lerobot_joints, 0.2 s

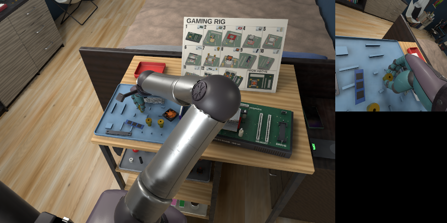R joints 35 43 70 109 -53 26 9, 507 208 45, 1 0 -100, 65 76 1, 17, tips 15 30 125, 24 62 125, 6 62 125, -10 43 56, -22 42 51. Torso joints 561. Base. Camera -109 -193 774, 62 28 -73, 33 -94 -8
{"j1.pos": 35.3, "j2.pos": 43.1, "j3.pos": 70.0, "j4.pos": 108.8, "j5.pos": -53.4, "j6.pos": 25.6, "j7.pos": 9.3, "grip.pos": 17, "thumb_x.pos": 15.4, "thumb_y.pos": 30.2, "thumb_z.pos": 124.7, "index_x.pos": 23.7, "index_y.pos": 61.7, "index_z.pos": 125.0, "middle_x.pos": 5.9, "middle_y.pos": 62.3, "middle_z.pos": 125.5, "ring_x.pos": -10.0, "ring_y.pos": 43.1, "ring_z.pos": 56.2, "little_x.pos": -21.8, "little_y.pos": 41.7, "little_z.pos": 50.7, "t1.pos": 561.3, "forward.pos": 0.0, "left.pos": 0.0, "turn_left.pos": 0.0}

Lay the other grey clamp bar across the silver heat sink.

{"j1.pos": 34.3, "j2.pos": 43.0, "j3.pos": 68.9, "j4.pos": 108.7, "j5.pos": -53.8, "j6.pos": 25.5, "j7.pos": 9.8, "grip.pos": 2, "thumb_x.pos": 16.3, "thumb_y.pos": 43.5, "thumb_z.pos": 120.4, "index_x.pos": 22.9, "index_y.pos": 56.9, "index_z.pos": 123.8, "middle_x.pos": 6.2, "middle_y.pos": 55.2, "middle_z.pos": 122.6, "ring_x.pos": -10.1, "ring_y.pos": 42.9, "ring_z.pos": 56.0, "little_x.pos": -21.4, "little_y.pos": 41.7, "little_z.pos": 50.6, "t1.pos": 561.3, "forward.pos": -0.1, "left.pos": -0.2, "turn_left.pos": 0.0}
